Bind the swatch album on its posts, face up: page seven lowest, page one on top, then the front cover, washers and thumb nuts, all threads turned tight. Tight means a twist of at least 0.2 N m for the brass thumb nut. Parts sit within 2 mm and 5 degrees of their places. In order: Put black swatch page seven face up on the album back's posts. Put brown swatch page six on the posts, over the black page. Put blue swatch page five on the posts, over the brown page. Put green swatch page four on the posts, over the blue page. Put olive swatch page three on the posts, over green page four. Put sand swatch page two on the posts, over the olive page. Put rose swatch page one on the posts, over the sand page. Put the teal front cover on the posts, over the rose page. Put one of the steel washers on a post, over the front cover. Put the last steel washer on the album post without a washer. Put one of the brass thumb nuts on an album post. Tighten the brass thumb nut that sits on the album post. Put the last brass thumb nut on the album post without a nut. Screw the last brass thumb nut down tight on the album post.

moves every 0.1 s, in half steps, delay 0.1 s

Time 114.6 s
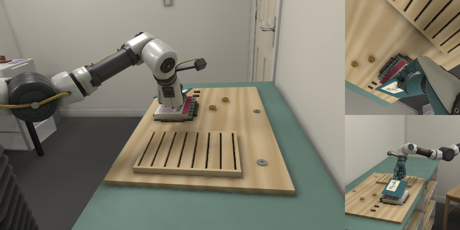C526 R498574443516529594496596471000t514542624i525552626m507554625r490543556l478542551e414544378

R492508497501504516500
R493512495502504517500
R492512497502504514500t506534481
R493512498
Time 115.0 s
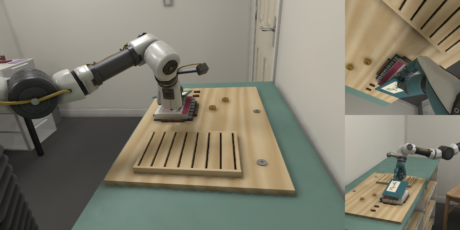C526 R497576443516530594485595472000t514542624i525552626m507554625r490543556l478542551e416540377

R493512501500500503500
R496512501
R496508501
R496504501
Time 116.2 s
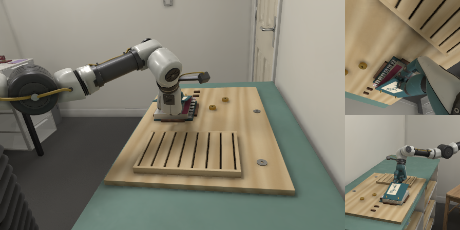C526 R497580443515530594483595472000t514540625i524553626m507555626r490543556l478542551e416539377

Rt500493499i501508499m500507499r500499502l501498503
Rt500495500i499505500m499505500r500498506l500499503
Rm499502500r500500505l500499504
R496496498i499500500r500499503l500499502
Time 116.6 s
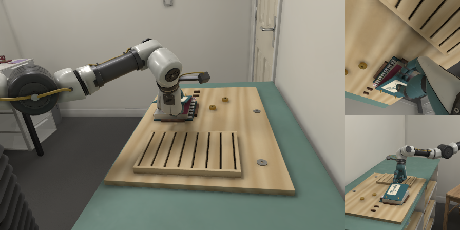C526 R497580443515530594483595473013t514534624i525560625m507562625r490541559l478541553e416539377

R496498498497502500500r500500502l500500502
R494500497496504501500r500500502l500500502
R493502498491506502500r500500502
R493504495486510502500r500500502l500500502
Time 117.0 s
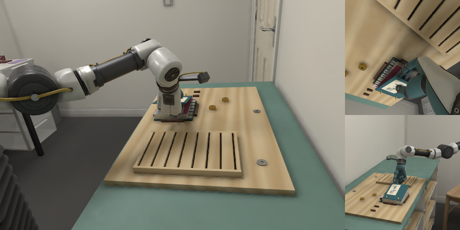C526 R497581443516532593482594471014t514533625i524560625m506563625r490541563l478540556e416540378

R492504494481512503500r500500502
R491508490478514506500r500500502l501500501
R492504485481512503500r500499501
R492500483487510504500l501499501
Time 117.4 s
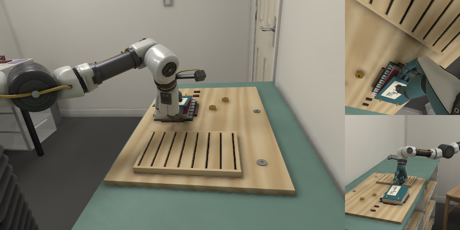C526 R497583441523543587477589462014t514533625i524560625m506563626r490541565l478540558e415538380

R491486484
R493466490500502500500
R494442500506500497500m500498500
R498426507509500495500
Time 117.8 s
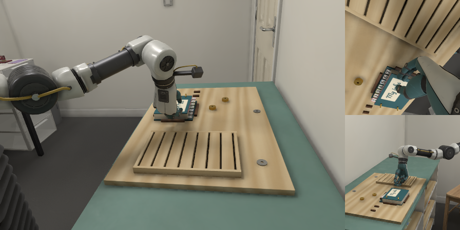C526 R496581438526548584474587458014t514533625i524560625m506563625r490540566l479539559e414541380

R503426497510500493500
R510438478509498492500
R521464449503498492500
R528486426496498493500
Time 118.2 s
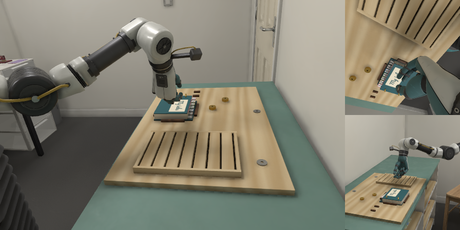C526 R498566435528541587478591464013t514533625i524560625m506561625r490540566l479539559e415542378

R531504409489498491500
R532510404486498491500
R527512399485498492500
R523510401485498492500
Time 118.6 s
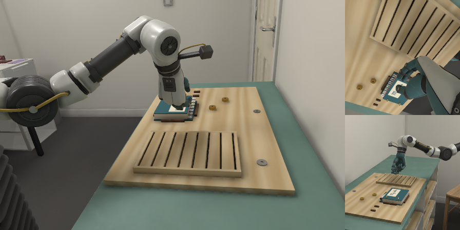C526 R505568416529546584484589457013t514533625i524560625m506561625r490540566l479539559e419545369

R520508400485498492500
R519508399483498494500
R514506409483498494500
R511504423486498496500
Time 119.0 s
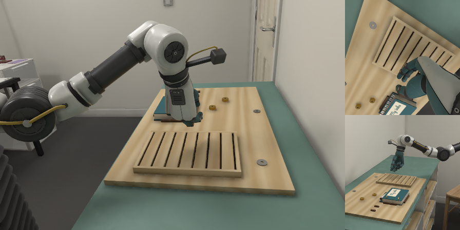C526 R510570397530552580489585448013t514533625i524560625m506561625r490540566l479539559e421548362

R504502445490498498500
R502498466493498498500
R498498486
hold
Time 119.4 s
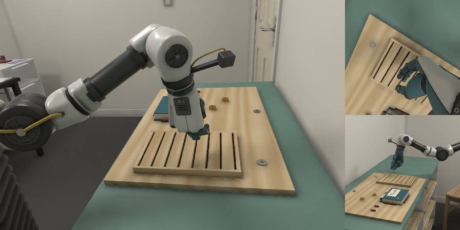C526 R512571384530558576491581442013t514533625i524560625m506561625r490540566l479539559e422549356

hold
R499496501
hold
hold
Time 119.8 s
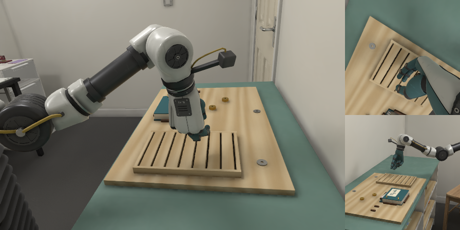C526 R512572384530558576491581441013t514533625i524560625m506561625r490540566l479539559e422549356

hold
R496496501t500496501i500507502m500497497
Rt500482502i498521503m499486485
Rt500467501i496533501m499481466
Rt501463498i493534497m500488458
Rt501473496i495524496m501498468
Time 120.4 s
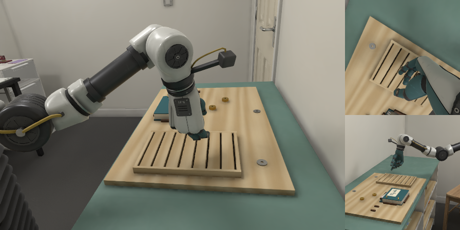C526 R512572384530558576491581441034t514515627i522582628m505545607r490540566l479539559e422549356

Ri495511497
hold
hold
Ri500501500 B500500501
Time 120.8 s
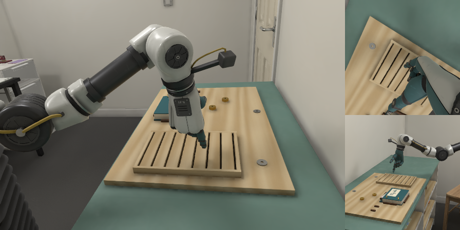C526 R512572384530558576491581441071t515488623i515605624m506543575r490540566l479539559e422549356

B503501508
B509502521
B515503535
B520505548
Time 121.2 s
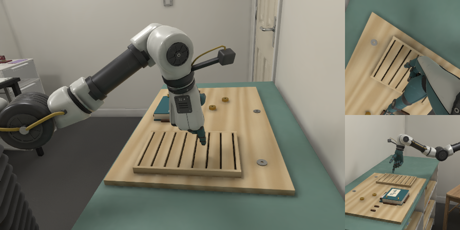C526 R513571392527558577494581441071t515488623i515605624m506543575r490540566l479539559e426549364

B525507560
B528508568
B529508573
B529508573
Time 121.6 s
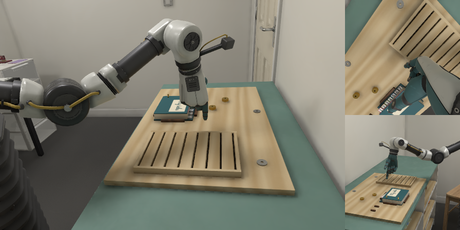C526 R515572428514558580503581441071t515488623i515605624m506543575r490540566l479539559e433549384

B529508572
B527508566
B523506557
B519505546
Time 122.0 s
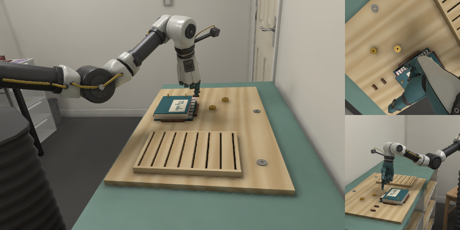C526 R508572480496558581517581443071t515488623i515605624m506543575r490540566l479539559e438549420

B514503533
B507502517
hold
hold
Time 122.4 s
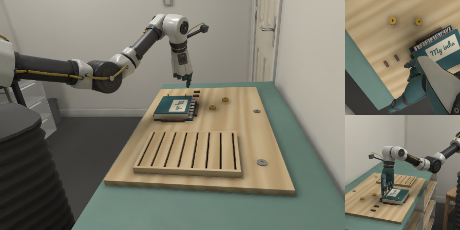C526 R503572499489558580521580445071t515488623i515605624m506543575r490540566l479539559e438549430

hold
hold
hold
hold
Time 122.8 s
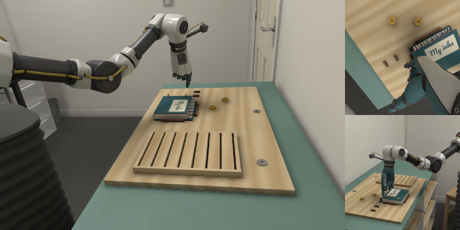C526 R503572498489558581521581445071t515488623i515605624m506543575r490540566l479539559e438549430

hold
hold
hold
hold
hold
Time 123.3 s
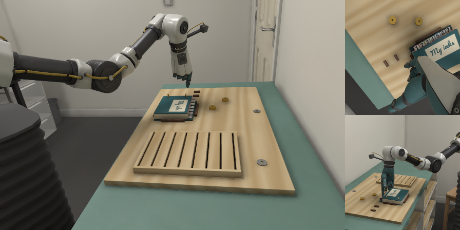C526 R503572498489558581521581445071t515488623i515605624m506543575r490540566l479539559e438549430

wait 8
R497496497t500503501i500499501
R505502487499500499500t500515501i500488501
R515508472496500496500t500515501i500489501
R531516451490498492500t500511499i500487495
R543518431486498491500t500507494i500487487
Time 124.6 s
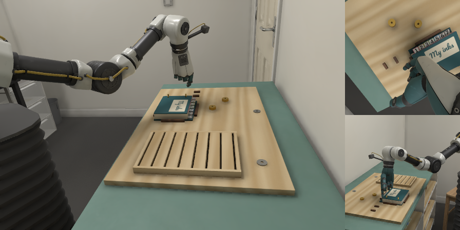C526 R505573494490560579523579443051t516502625i515593625m506543575r490540566l479539559e440551427

R551512416485496489500t500511487i500487483
R554506405484496488500t500510484i501490488
R550498403482496489500t500510488i501491495
R547494400481496488500t501507494i501497499
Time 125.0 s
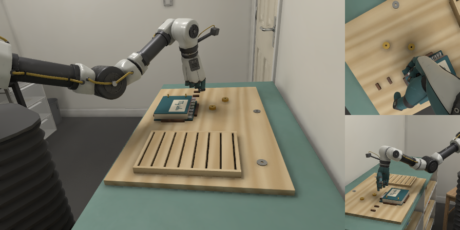C526 R517577476493569572530570436030t516515610i516576608m506543575r490540566l479539559e446552419

R544494400479494489500t500503498i500497500
R542494400479494489500
R539492397478494490500t500506499i501492498m500500497r500500498l500500499
R536494397478494490500t500501500i500498500m500500499r500501500l500499500
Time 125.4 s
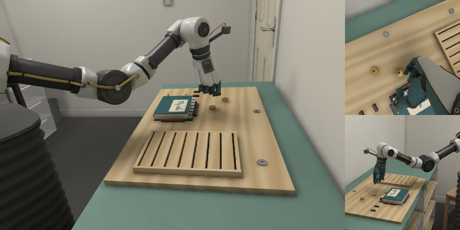C526 R526577457496578562537559429023t516520606i517572608m506543575r490540566l479539559e449553412

R533494397479494492500t501507498i501493497m500500498r500500499l500500499
R530494397478494493500t501500500i500503501m500500501r500500501l500500501
R529494395476494492500i499504501
R528494394475494493500
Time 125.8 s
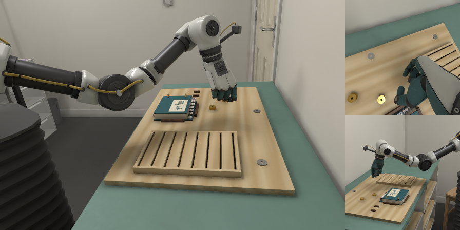C526 R534576435498587549544545422015t517525605i518566606m506543573r490540565l479539559e454554402

R525494394476492495500
R522494393475492496500
R519494393473492494500
R516496393473492494500
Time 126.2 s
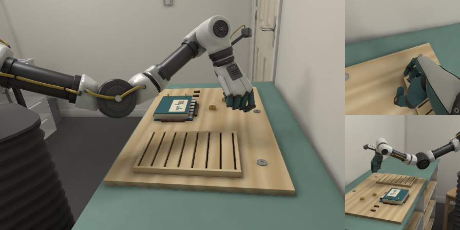C526 R540576412499594533550529418019t517523606i517571607m506543574r490540566l478539560e457555391

R513504396473492497500
R513512399473492497500
R510524413476494497500
R506534427480494499500
